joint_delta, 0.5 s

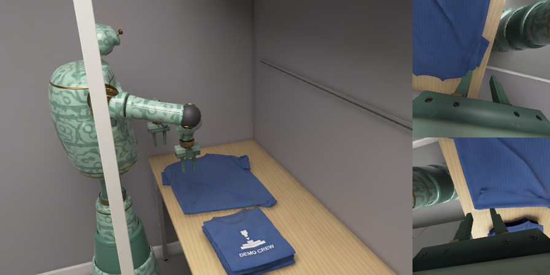R joints 81 22 -119 101 93 -72 16, 362 -90 210, 0 -1 -100, 100 1 0, 39. L joints 4 32 -27 124 86 -140 5, 290 223 222, 0 -1 -100, -100 -1 0, 40. Torso joints 548. Base. Camera -8 -1631 1072, 26 87 -41, 95 -31 -4

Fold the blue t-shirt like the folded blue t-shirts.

R487509521506491478508500 L594614359504487656517500 T463 B500500500
